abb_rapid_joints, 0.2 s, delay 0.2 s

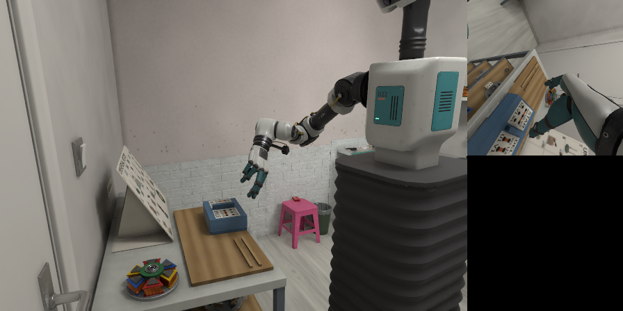R joints -17 56 141 50 -59 -48, 382 -267 166, 53 -21 -82, 24 97 -10, 96, tips 15 -12 123, 24 105 125, 7 106 125, -10 41 66, -21 40 59. Torso joints 442. Base. Camera 832 555 493, -43 -88 -23, -90 44 -3
MoveAbsJ [-16.7,55.8,140.5,50.1,-59.2,-48.1], vmax, fine, tool0;
g_MoveTo 96.0;
Set_thumb [15.1,-12.2,123.0];
Set_index [24.2,105.1,124.5];
Set_middle [6.6,106.1,125.4];
Set_ring [-9.8,40.5,65.9];
Set_little [-21.1,39.6,59.4];
Set_torso [441.8];
Set_base [0.0,0.0,0.0];

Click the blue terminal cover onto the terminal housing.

MoveAbsJ [-15.6,53.7,140.3,50.2,-61.2,-49.4], vmax, fine, tool0;
Set_thumb [15.0,-12.4,123.2];
Set_index [24.2,105.4,124.4];
Set_middle [6.7,105.9,125.3];
Set_ring [-9.8,40.5,65.1];
Set_little [-21.1,38.6,59.4];
Set_base [-0.1,0.2,0.0];
